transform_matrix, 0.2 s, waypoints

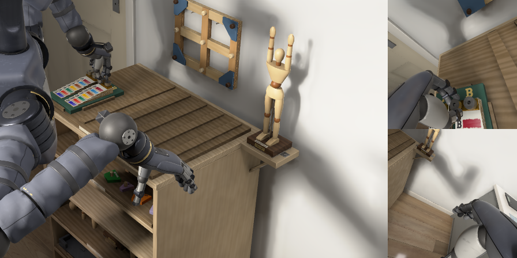R 341 -360 257, 0 0 -100, 94 34 0, 96, tips 15 -12 123, 21 106 124, 4 106 125, -13 107 122, -28 104 102. L 307 542 75, 0 0 -100, -63 -78 0, 14, tips 17 -31 124, 24 -60 126, 5 -59 124, -10 -40 62, -21 -40 55. Base. Camera 126 -1454 1109, 21 82 -53, 97 -23 4
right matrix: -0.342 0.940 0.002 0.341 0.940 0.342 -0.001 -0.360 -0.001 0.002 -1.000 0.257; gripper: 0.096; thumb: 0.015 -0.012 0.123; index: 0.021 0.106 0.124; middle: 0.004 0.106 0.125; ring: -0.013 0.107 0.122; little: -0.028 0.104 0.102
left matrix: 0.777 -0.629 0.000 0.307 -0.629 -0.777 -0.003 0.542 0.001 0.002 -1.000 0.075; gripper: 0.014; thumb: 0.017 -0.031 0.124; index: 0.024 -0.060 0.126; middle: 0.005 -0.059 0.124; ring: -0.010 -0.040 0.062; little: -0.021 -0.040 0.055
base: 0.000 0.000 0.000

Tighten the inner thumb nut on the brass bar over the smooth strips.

right matrix: -0.342 0.940 0.002 0.341 0.940 0.342 -0.001 -0.360 -0.002 0.002 -1.000 0.257
left matrix: 0.676 -0.737 -0.001 0.308 -0.737 -0.676 -0.003 0.543 0.001 0.002 -1.000 0.075; gripper: 0.000; thumb: 0.019 -0.068 0.106; index: 0.020 -0.038 0.117; middle: 0.005 -0.044 0.117; ring: -0.010 -0.040 0.059; little: -0.021 -0.040 0.053
